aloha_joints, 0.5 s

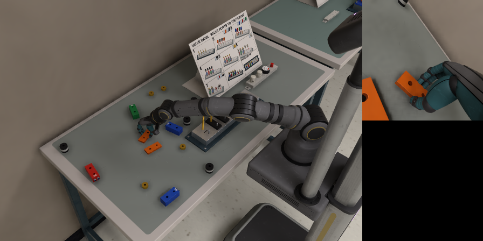R joints -48 67 -33 60 29 25 7, 611 311 13, 0 -1 -100, 97 23 0, 24, tips 13 23 104, 20 59 105, 6 60 104. Torso joints 585. Base. Camera -228 969 1173, 49 -50 -71, -72 -69 0
[-0.846, 1.167, -0.574, 1.045, 0.515, 0.437, 0.121, 0.30, 0.013, 0.023, 0.104, 0.020, 0.059, 0.105, 0.006, 0.060, 0.104, 0.585, 0.000, 0.000, 0.000]

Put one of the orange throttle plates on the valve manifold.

[-0.967, 1.051, -0.731, 1.205, 0.490, 0.503, 0.311, 0.12, 0.016, 0.047, 0.094, 0.018, 0.044, 0.101, 0.005, 0.046, 0.100, 0.585, 0.000, 0.000, 0.000]
